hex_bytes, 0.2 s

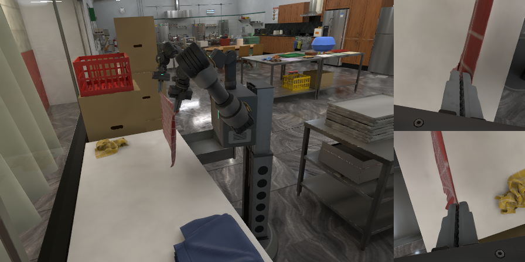R -271 398 1627, -17 94 -29, -91 -26 -31, 2. L -128 397 1205, -31 94 12, 91 26 31, 3. Base. Camera 1604, -2 40 92, 100 5 0

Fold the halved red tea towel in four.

800800800800800800FFF800800800800800800FCC8008007FD
